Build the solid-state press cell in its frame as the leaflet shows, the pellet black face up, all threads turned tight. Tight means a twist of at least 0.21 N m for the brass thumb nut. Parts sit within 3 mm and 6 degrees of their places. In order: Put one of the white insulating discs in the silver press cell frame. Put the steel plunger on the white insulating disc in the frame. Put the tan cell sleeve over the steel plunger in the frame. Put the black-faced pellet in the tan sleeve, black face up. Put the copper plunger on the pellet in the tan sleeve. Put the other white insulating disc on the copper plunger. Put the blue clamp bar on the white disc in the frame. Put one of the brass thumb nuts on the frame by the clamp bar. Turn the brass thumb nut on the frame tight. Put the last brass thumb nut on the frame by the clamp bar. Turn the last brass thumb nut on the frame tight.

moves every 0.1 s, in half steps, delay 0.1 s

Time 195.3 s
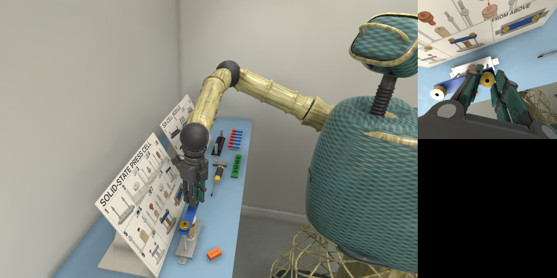C528 R492648425500600500575500566027e523569539

R500500500500534500500
R500502500500534500500e502494498
R500502500500534500500
R500502500500532500500
R500502498500520500500
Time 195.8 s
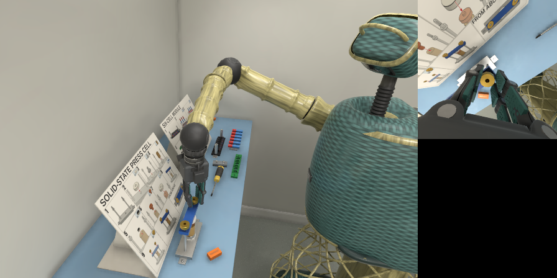C528 R492648425500600500593500536027e524566538

hold
hold
R500500500500496500514
R500500500500484500517
R500500500500448500500
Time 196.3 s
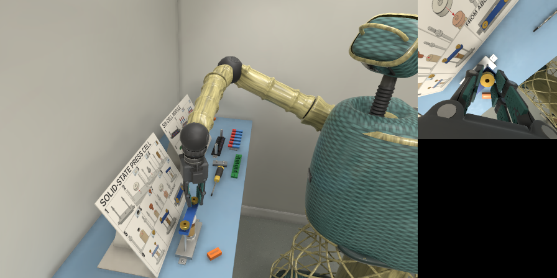C528 R492648425500600500596500528029e524565538

R500500500500414500500e491534509
R500500498500400502500
R500502500500398502500
R502498500500398500500e493530509
R502500500500400500500
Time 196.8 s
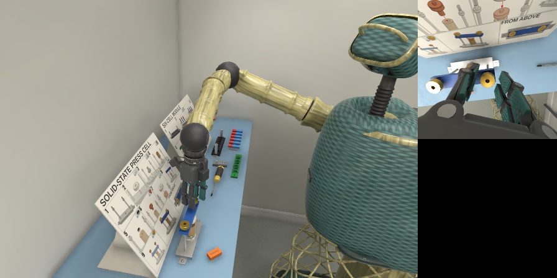C528 R492648425500600500551500586044e523572539

R498500500500400500500
R500502500502398500500e492530503
R500500498502398502500
R500500498500400502500
R502500500500400500500e494528503
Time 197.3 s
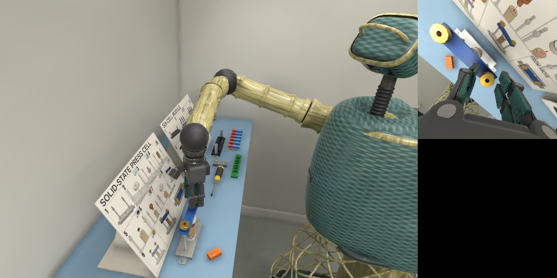C528 R492648424500600500458500591044e521580540

R500500500500400500500
R500500500500400500500
R500498500500400500500
R502500500500398502500e496522501
R500502500500398502500
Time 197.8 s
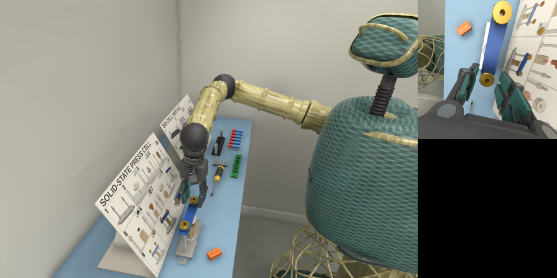C528 R492648425500600500402500519044e520585541

R500500500502400500500
R500498500502400500500e496522499
R502500498500398500500
R500502500500398500500
R500500500500400502500
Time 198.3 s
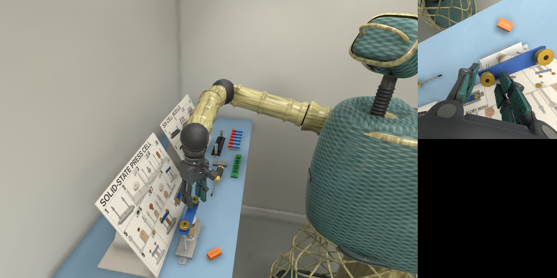C528 R492648424500600500429500430044e519592542

R500500500500400502500e498516500
R500500500500398500500
R500500500502400500500
R500500500502400502500e498516500
R502498498500398502500
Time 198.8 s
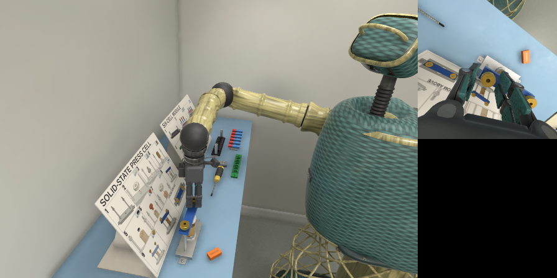C528 R492648425500600500517500401044e518595542

R500500498500398500500
R500500500500422500478
R500500500500464500500
hold
hold
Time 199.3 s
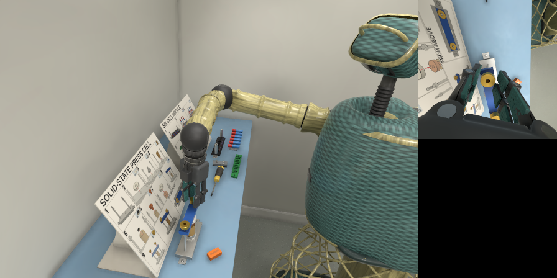C528 R493648424500600499579500439027e518598542

hold
R500500500500500500492
R500500500500524500500e500502500
R500500500500564500500
R500500500500592500500e500494498
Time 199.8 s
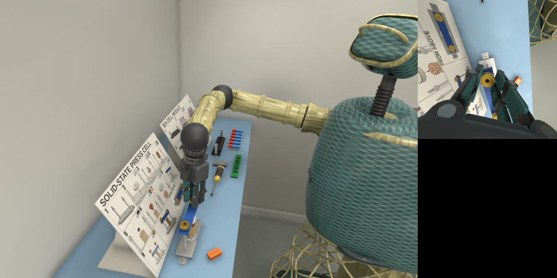C528 R493648424500600499570500428027e518598542

R498500500500602500500
R498500500500602500500
R498500500500602500500
R498500500500602498500e502486500
R498500500500602498500
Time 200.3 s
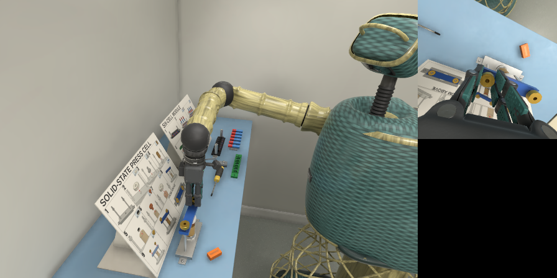C528 R493648424500600500482500402027e518594542

R498500500500602500500e502488502
R498500500500602500500
R498500500500602500500
R498500500500602500500e502484500
R500500500500602500500
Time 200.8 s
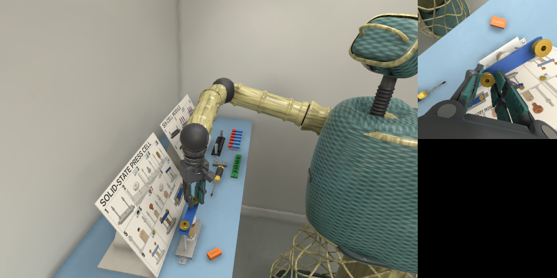C528 R492648424500600500409501459027e519590541

R500500500500602500500
R500500500500602500500e504482501
R500500500500600500500
R500500500500600500500
R500500500500602500500e504480499
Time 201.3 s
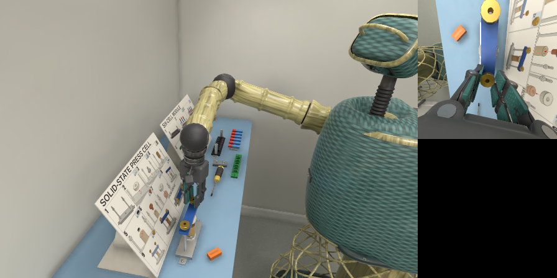C528 R492648424500600500414500552027e520585541

R500500500500602500500
R500500500500602500500
R500500500498600500500
R500500500498578500500e504486501
R500500500500552500500
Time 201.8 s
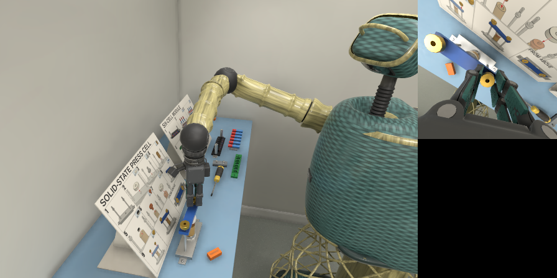C528 R492648424500600500491500600027e521578540

R500500500500538500500
R500500500500534500500
R500500500500534500500
R500500500500534498500
R500500500498538498500
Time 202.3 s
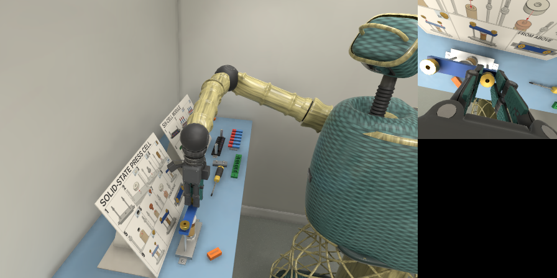C528 R492648424500600500527500596027e522575540

R500500500498562500500e504488499
R502500500500588500500
R502500500500600500500
R502500498500600500504e507472493
R500500498500582500500
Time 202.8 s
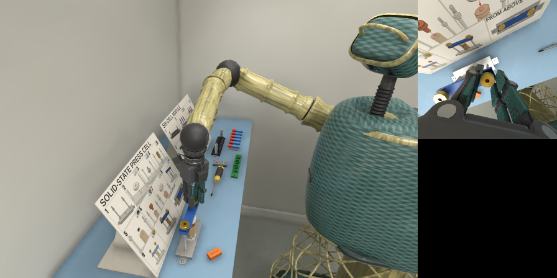C528 R492648425500600500585500553027e523569539

R500500498500542500500
hold
hold
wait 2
R500500498500496500514
R500500498500486500517
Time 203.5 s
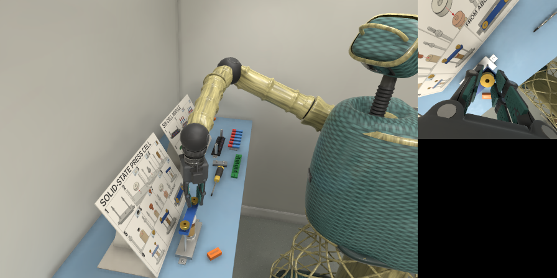C528 R492648425500600500596500528027e524566538

R500500498500450500500
R500500500500414500500
R500500502500398500500e491536509
R500500500500398500500
R500500500500396500500
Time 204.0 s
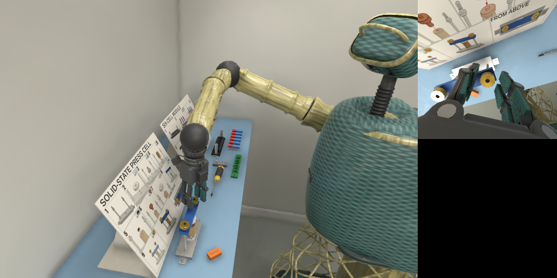C528 R492648425500600500567500575044e523571539

R500500500500396502500e493530505
R502500500500398502500
R502502500500398500500
R500500500500396500500e494528503
R500500500500396502500
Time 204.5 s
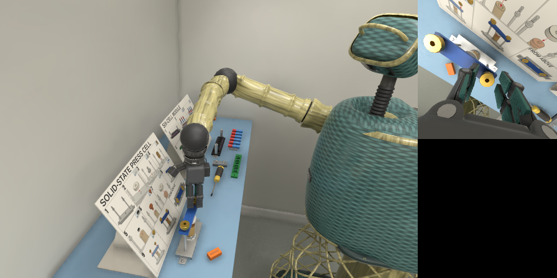C528 R492648425500600500475500597044e521579541

R500500500500396502500
R500500498502396500500e494524499
R500500498502398500500
R500500500500398500500
R502500500500396502500e496522502
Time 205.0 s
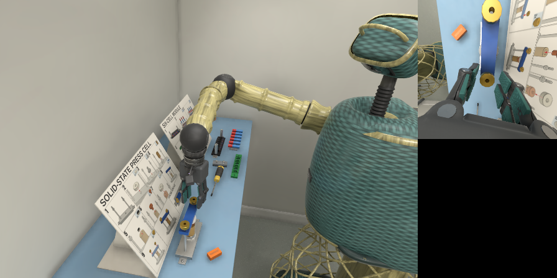C528 R492648424500600500405500533044e520586541

R502500500500396502500
R500500500500396500500
R500500500502396500500e496522499
R500500500502396502500
R500500498500398500500
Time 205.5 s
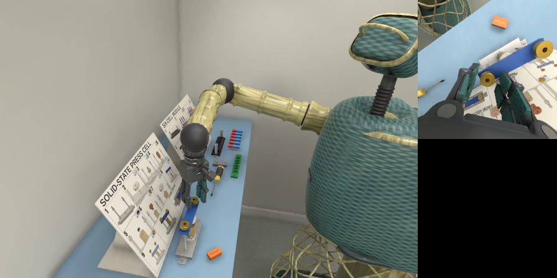C528 R492648425500600500421500439044e519591542

R500500498500398500500
R500500500500398502500e498518500
R500500500500398502500
R500500500502400500500
R500498500502402500500e498514498
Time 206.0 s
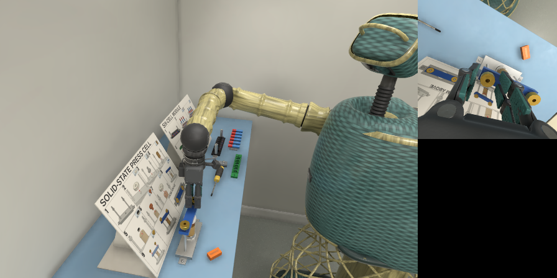C528 R492648424499600500506500400044e518595542

R502500500500400500500
R500502500500420500472
R500500500500460502500
hold
hold
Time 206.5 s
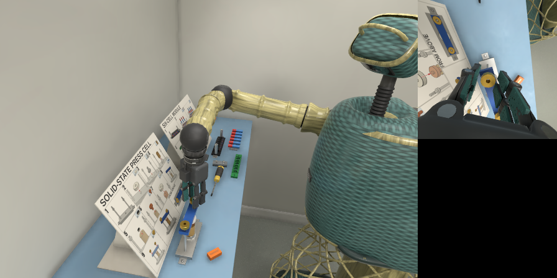C528 R492648425500600500572500431029e518598542

R498498500500500500500
hold
hold
hold
R498498500500544500500e500498500
R498498500500588500500
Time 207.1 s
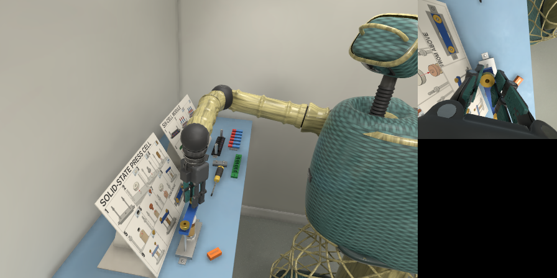C528 R493648424500600500573500431027e518598542

R498498500500602500500
R498498500500602498500e502486502
R498498500500604498500
R498498500498604500500e502490502
R498498500498604500500
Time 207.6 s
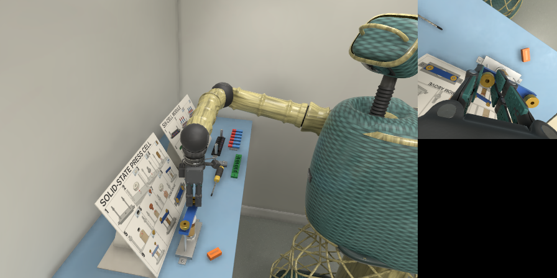C528 R493648424500600500492500400027e518594541

R498498500500604500500
R500498500500604500500e502484502
R500498500500604500500
R500498500500604500500
R500500500500604500500e504482501
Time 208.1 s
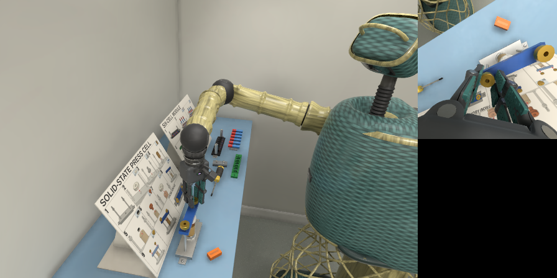C528 R492648424500600500413500451027e519590541

R500500500500600500500
R500500500500578500500
R500498500500552500500e500496500
R500498500500538500500
R500498500500534500500
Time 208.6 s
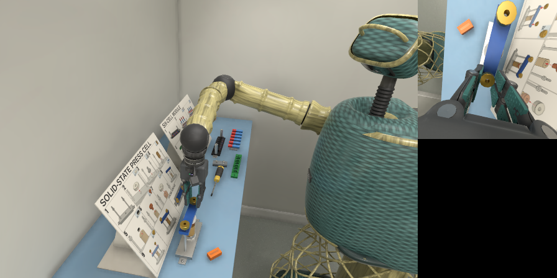C528 R492648424500600501404500527027e519587541

R500498500500534500500
R500498500500534500500
R500498500500532500500
R500500500500532500500
R500500500498534500500
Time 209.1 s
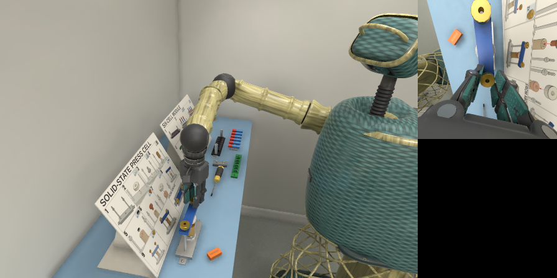C528 R492648424500600501417500556027e520584541

R500500500498534500500
R500500500500534500500
R500500500500534500500
R500500500500534500500e500498500
R500500500500550498500
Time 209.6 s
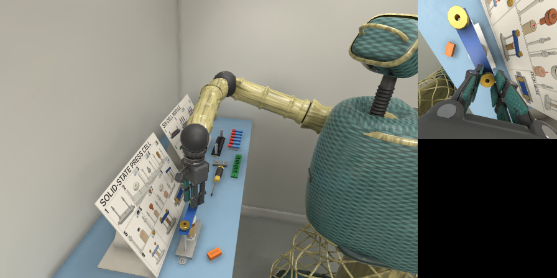C528 R492648424500600500440500580027e520582541

R500500500500578498500
R500500500500584500500e504482498
R500500500500566500500
R500500500500548500500
R500500500500542500500
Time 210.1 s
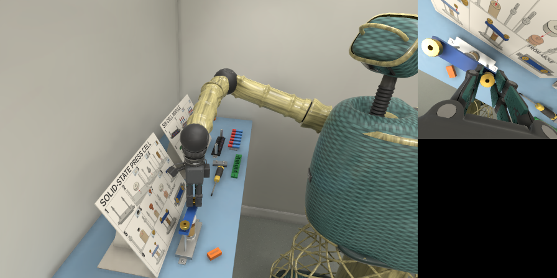C528 R492648424500600500496500600027e521578540

R500498500500540500500
R500498500500540500500
R500498500500536500500
R500500500500526500500
R500500500500498500500
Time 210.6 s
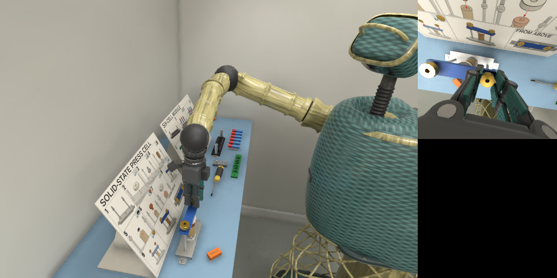C528 R492648425500600500533500595027e522575540

hold
hold
hold
hold
R500500500500498500514
hold
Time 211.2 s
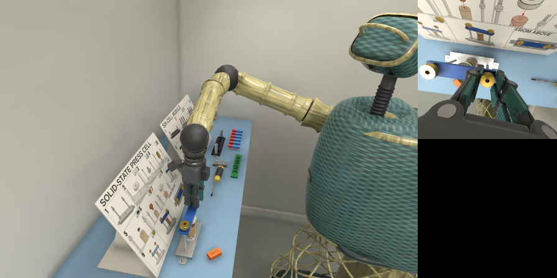C528 R492648425500600500533500595026e522575540

hold
R500500500500500500500
R502498500
R502486500
R502468500
R506460501500498502500
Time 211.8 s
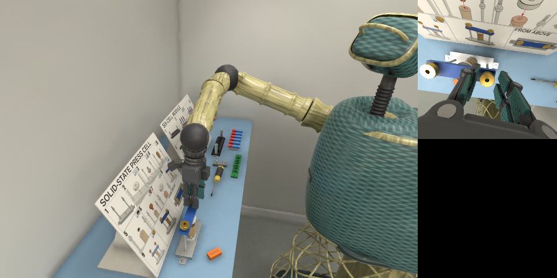C528 R492647425500600500532500595040e522574540

R511462505502494504506
R519464510505482507500
R526466513508468513512e514474512
R532468516509454521500e518470518
R537470520509444527506e524468527
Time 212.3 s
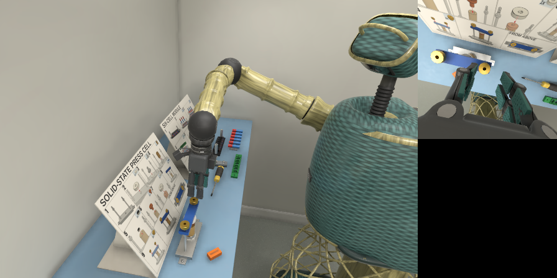C528 R496637427494600503519498598053e525567542

R537470521506442530500e527472539
R539474519504440530506e528480549
R539478519500440530500e532490560
R541478521496442529504e537502572
R541474521495448525500e538508574
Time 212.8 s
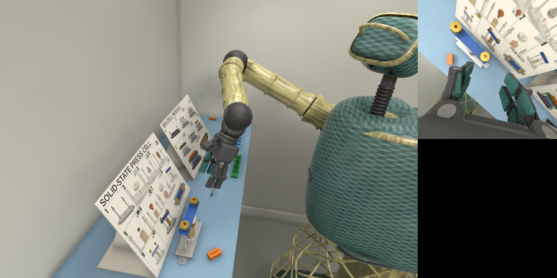C528 R507630432466594496465492593065e533561553

R537474518495456521500
R528480513496472513500
R519484508497486504500
R510490503
R504496501
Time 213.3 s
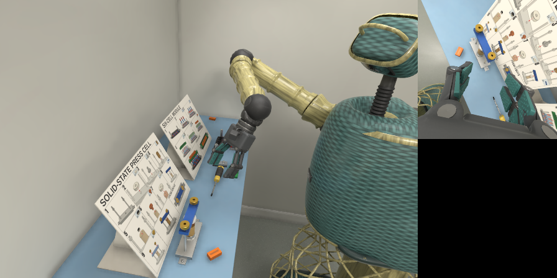C528 R516623436455587478437487577069e541562568

R500500500500500500500
hold
hold
hold
hold
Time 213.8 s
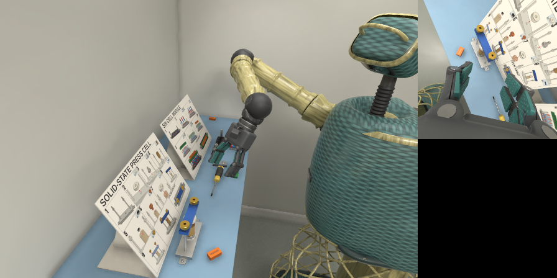C528 R516623437455587477437487577069e542562569

hold
hold
hold
hold
hold
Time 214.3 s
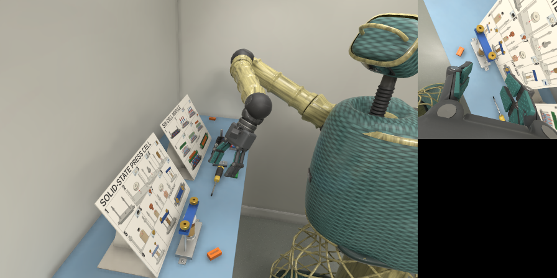C528 R516623436455587478437487577069e542562569

done
